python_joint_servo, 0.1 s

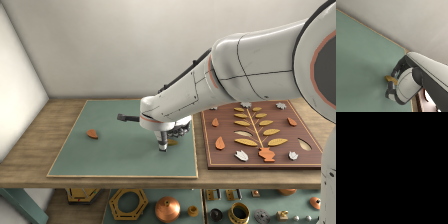R joints -50 13 122 -68 39 90, 471 355 16, 0 2 -100, 100 -5 0, 6, tips 24 45 155, 25 84 157, 9 62 105, -14 57 93, -31 56 84. Torso joints 377. Base. Camera -35 213 605, 74 19 -65, 22 -97 -4
arm.servo_j([-0.881, 0.231, 2.134, -1.186, 0.688, 1.571])
arm.gripper.move(0.006)
arm.move_thumb(0.024, 0.045, 0.155)
arm.move_index(0.025, 0.084, 0.157)
arm.move_middle(0.009, 0.062, 0.105)
arm.move_ring(-0.014, 0.057, 0.093)
arm.move_little(-0.031, 0.056, 0.084)
torso.move(0.377)
base.move(0.000, 0.000, 0.000)

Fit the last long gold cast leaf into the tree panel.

arm.servo_j([-0.881, 0.231, 2.135, -1.187, 0.688, 1.573])
arm.gripper.move(0.000)
arm.move_thumb(0.025, 0.050, 0.153)
arm.move_index(0.026, 0.079, 0.155)
arm.move_middle(0.009, 0.062, 0.100)
arm.move_ring(-0.014, 0.057, 0.089)
arm.move_little(-0.029, 0.056, 0.081)
